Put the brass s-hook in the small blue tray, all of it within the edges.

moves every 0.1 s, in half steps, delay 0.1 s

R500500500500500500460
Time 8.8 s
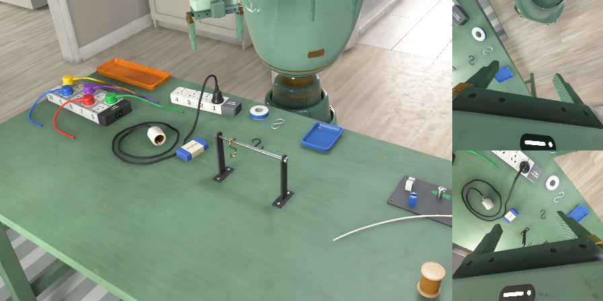C536 R483639553499600499595501530110e429605597 L563639586501600499596500530110e632579606

R499502493499498497460
R500506480498494495460
R499514460493490490480 L499498502
R499520440491484485500
R498526422489480482500
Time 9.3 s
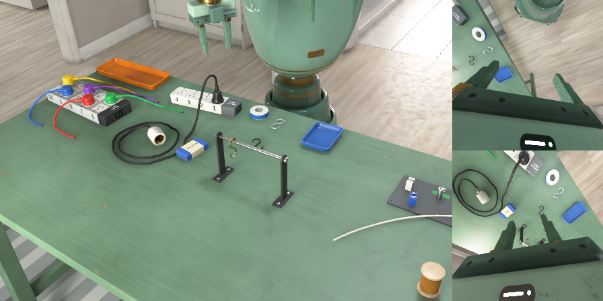C536 R483643545506600497593495537050e429606596 L563638586501600499596500530110e632579606

R498530409486476478500
R498532403485474475500 L502500501
R496532402485474475500
R496532402484476477500
R498532403484476477500
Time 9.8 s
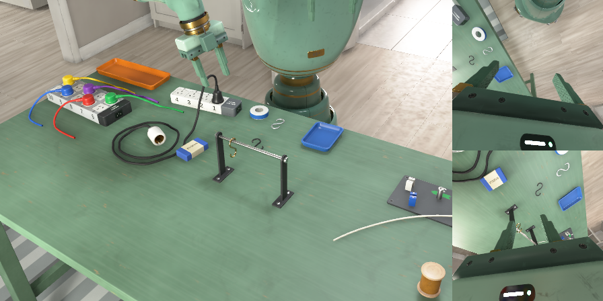C536 R482652520529595490579482559050e434608589 L563639586501600499596500530110e632579606

R500536403485476475500e536504455
R504540405483476475500e545510446
R510544416484478477500e549522445
R517546433486480483500
R518540455488486488500
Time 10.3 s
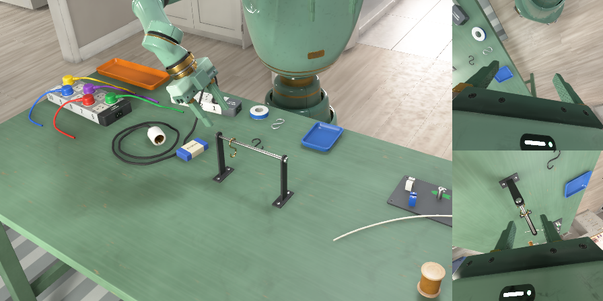C536 R484663497550586489559475577050e447612575 L563639586501600499596500530110e632579606

R517532477494494493500e524530480
R513520491e512520492
Re502510501
hold
R500498500
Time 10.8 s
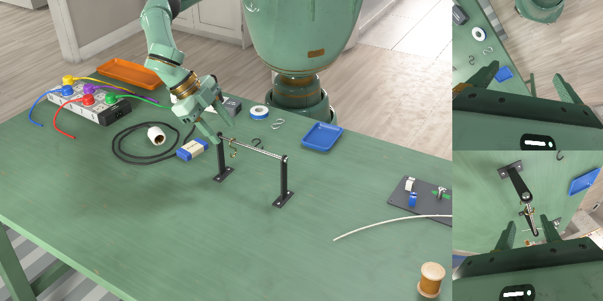C536 R486669494553584489556475579050e450617572 L563639586501600500596500530110e632579606

hold
R500498500500500500492
R503504503
R510514507
R516524507
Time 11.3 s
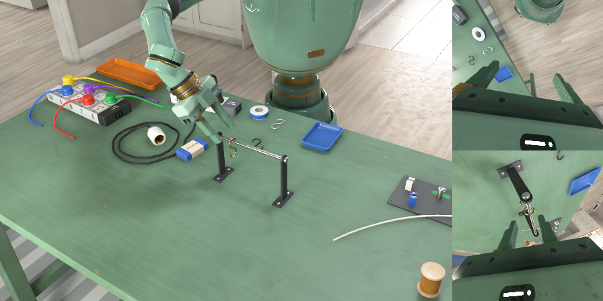C536 R487670494553584489556475579042e450617572 L563639586501600499596500530110e632579606

R519532506497500501500e496520500
R518532504
R515526500
R512514499
hold
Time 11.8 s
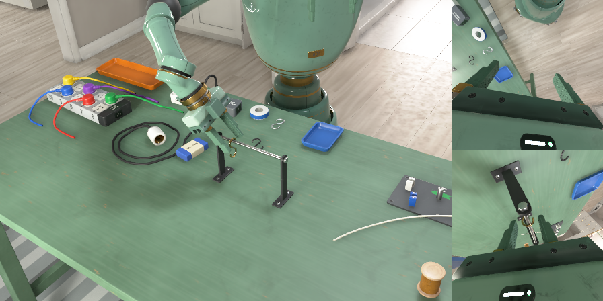C536 R492677494553584488556476579042e450621572 L563639586501600499596500530110e632579606

hold
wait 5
R501498503500500500476
hold
hold
R500498500
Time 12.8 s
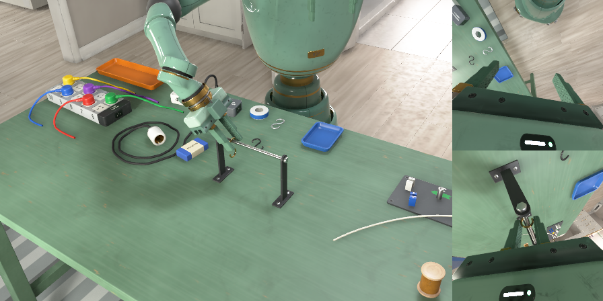C536 R492677494553584488556476579025e450621572 L563639586501600499596500530110e632579606

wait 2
R500498500500500500490
R500494500
R499490502
R499486502
R498486499
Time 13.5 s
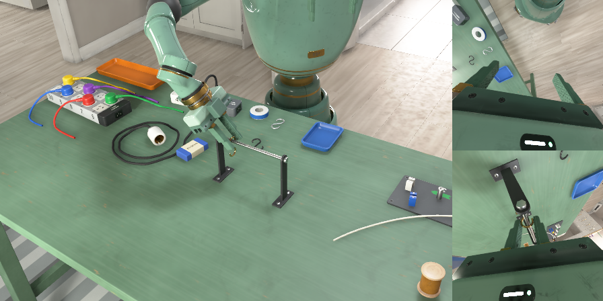C536 R492676494553584488556476579025e450621572 L563639586501600499596500530110e632579606

R495486496
R495486491
R493486490
R490486489
R489480486
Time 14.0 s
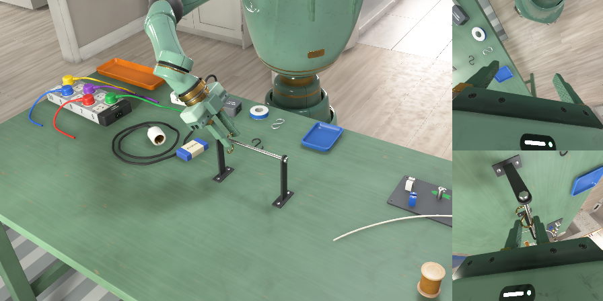C536 R490672492553584488556476579025e452620570 L563639586501600499596500530110e632579606

R490472484
R490460484e519500487
R493450486499500502500e519496487
R509446500504500511500
R531444514508498521500
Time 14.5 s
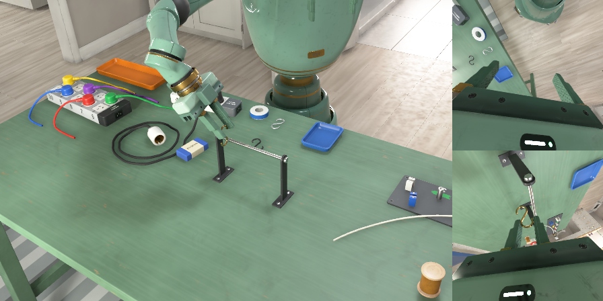C536 R488661489550586489557477579025e457617567 L563639586501600500596500530110e632579606

R560464536510496526500
R579490554512496527500
R586502561514496526500
R586502563514496526500
R587502564514496528500
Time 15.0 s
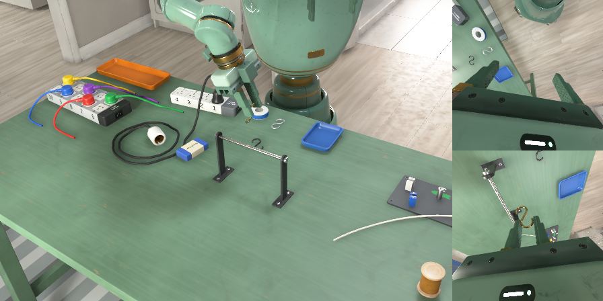C536 R508657501527596499560484579025e460610566 L563639586501600500596500530110e632579606

R587504564514496528500e550472481
R586510561514496528500e565470477
R585516560512496527500
R581528559512496527500
R578540555512496527500
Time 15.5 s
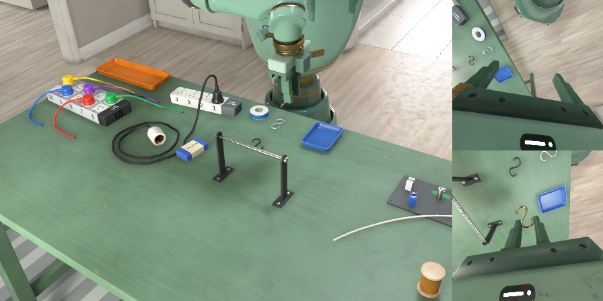C536 R532661517501599511560491579025e478604560 L563639586501600500596500530110e632579606

R570554549512496527500
R563564546512496527500
R554576540512496527500
R543580535511496525500
R530576525510498522500
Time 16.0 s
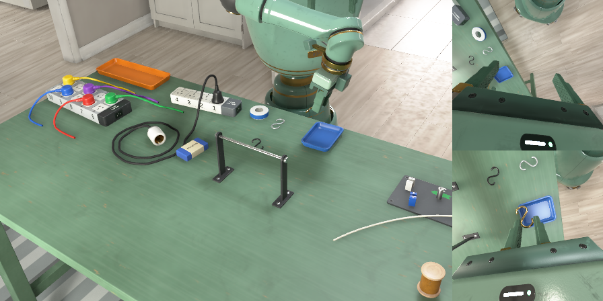C536 R548679529474594521559498581025e504611557 L563639586501600499596500530110e632579606

R520564518507498519500
R514548513504498511500
R507532508
R503516503
hold
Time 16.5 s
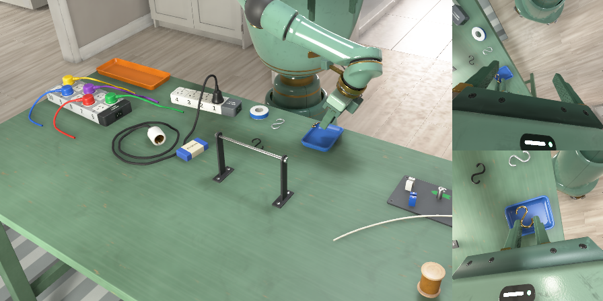C536 R551691532466591525558500581025e514620558 L563639586501600499596500530110e632579606

hold
hold
R502512501499500502500
R502526501
R501532503
R501530503
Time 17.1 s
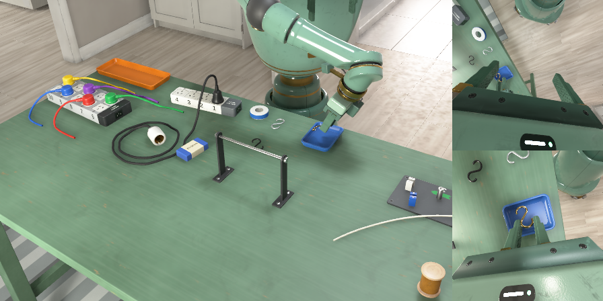C536 R552695532465590525558500581025e515623559 L563639586500600499596500530110e632579606

R501524503
R502520501
R505516498
R505514498
R503508499
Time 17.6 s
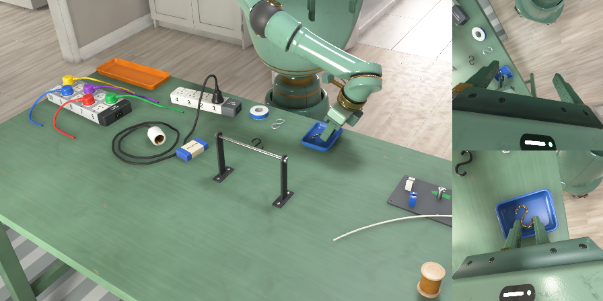C536 R552701532465590525558500581025e518627560 L563639586501600499596500530110e632579606

hold
hold
R500498500500500500510
R500500500500500500509
R499500502
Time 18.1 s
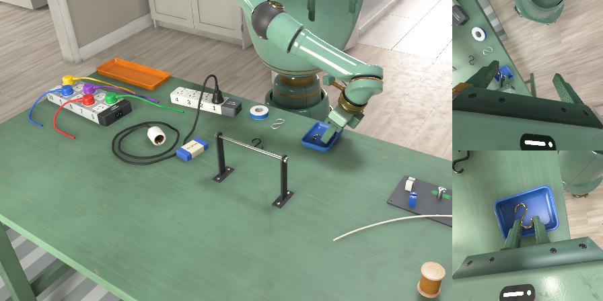C536 R553702531465590525558500581034e518628560 L563639586501600499596500530110e632579606

hold
R500496500
R500484500
R499466502
R499444502
